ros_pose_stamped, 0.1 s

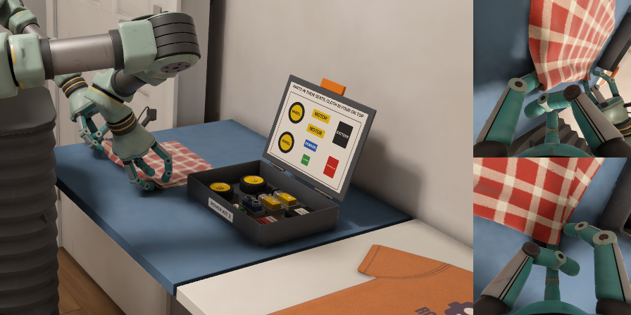R 432 16 800, 43 13 -90, 26 -97 -1, 29, tips 0 28 102, 24 14 146, -10 6 146. L 372 231 806, 42 -57 -71, 83 -8 55, 32, tips 0 -28 102, 7 -4 147, -31 -18 147. Base. Camera 94 -1545 1494, 30 88 -37, 95 -30 6
right_pose: {position: {x: 0.4320, y: 0.0164, z: 0.7999}, orientation: {x: -0.966, y: -0.124, z: -0.225, w: 0.036}}
right_gripper: {position: 0.0291}
right_thumb: {thumb_x: 0.0000, thumb_y: 0.0283, thumb_z: 0.1025}
right_index: {index_x: 0.0244, index_y: 0.0141, index_z: 0.1464}
right_middle: {middle_x: -0.0096, middle_y: 0.0059, middle_z: 0.1463}
left_pose: {position: {x: 0.3721, y: 0.2308, z: 0.8065}, orientation: {x: 0.735, y: 0.559, z: -0.009, w: 0.383}}
left_gripper: {position: 0.0324}
left_thumb: {thumb_x: 0.0000, thumb_y: -0.0285, thumb_z: 0.1025}
left_index: {index_x: 0.0073, index_y: -0.0041, index_z: 0.1468}
left_middle: {middle_x: -0.0310, middle_y: -0.0179, middle_z: 0.1468}
base: {forward: 0.0000, left: 0.0000, turn_left: 0.000}

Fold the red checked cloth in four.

right_pose: {position: {x: 0.4242, y: 0.0137, z: 0.8061}, orientation: {x: -0.966, y: -0.124, z: -0.225, w: 0.036}}
right_gripper: {position: 0.0293}
right_thumb: {thumb_x: 0.0000, thumb_y: 0.0282, thumb_z: 0.1026}
right_index: {index_x: 0.0242, index_y: 0.0137, index_z: 0.1469}
right_middle: {middle_x: -0.0098, middle_y: 0.0062, middle_z: 0.1465}
left_pose: {position: {x: 0.3658, y: 0.2487, z: 0.8051}, orientation: {x: 0.735, y: 0.559, z: -0.009, w: 0.384}}
left_thumb: {thumb_x: 0.0000, thumb_y: -0.0285, thumb_z: 0.1017}
left_index: {index_x: 0.0072, index_y: -0.0036, index_z: 0.1465}
left_middle: {middle_x: -0.0309, middle_y: -0.0177, middle_z: 0.1466}
base: {forward: 0.0000, left: 0.0001, turn_left: 0.000}
